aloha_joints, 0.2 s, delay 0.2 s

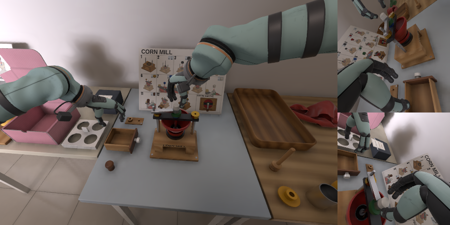R joints 136 52 -112 104 -94 44 -145, 529 -20 225, 0 0 -100, 82 57 0, 28, tips 12 18 105, 20 59 105, 5 59 105. L joints 68 73 -47 106 117 -72 5, 521 202 142, 1 1 -100, -50 87 0, 46, tips 12 -10 105, 20 -68 105, 6 -69 105. Torso joints 198. Base. Camera 179 2 503, 73 1 -68, 1 -100 0
[1.194, 1.281, -0.827, 1.856, 2.048, -1.248, 0.087, 0.57, 0.012, -0.010, 0.105, 0.020, -0.068, 0.105, 0.006, -0.069, 0.105, 2.371, 0.900, -1.962, 1.819, -1.633, 0.760, -2.534, 0.35, 0.012, 0.018, 0.105, 0.020, 0.059, 0.105, 0.005, 0.059, 0.105, 0.198, 0.000, 0.000, 0.000]

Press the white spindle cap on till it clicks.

[1.194, 1.281, -0.827, 1.855, 2.048, -1.248, 0.087, 0.57, 0.012, -0.010, 0.105, 0.020, -0.068, 0.105, 0.006, -0.069, 0.105, 2.372, 0.902, -1.960, 1.817, -1.628, 0.764, -2.541, 0.27, 0.013, 0.024, 0.105, 0.020, 0.055, 0.105, 0.005, 0.056, 0.105, 0.198, 0.000, 0.000, 0.000]
